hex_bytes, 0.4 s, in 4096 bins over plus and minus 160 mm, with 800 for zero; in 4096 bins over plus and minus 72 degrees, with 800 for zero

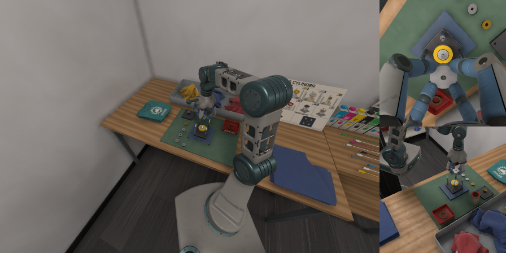R 83 538 540, 0 100 0, 39 0 92, 34, tips 0 -26 157, 28 0 157, 0 27 157, -25 0 158. Base. Camera 733, 0 76 65, 100 0 0

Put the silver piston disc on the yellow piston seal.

7F480595B800800800E0D800800800800800800800800800800800800800800800
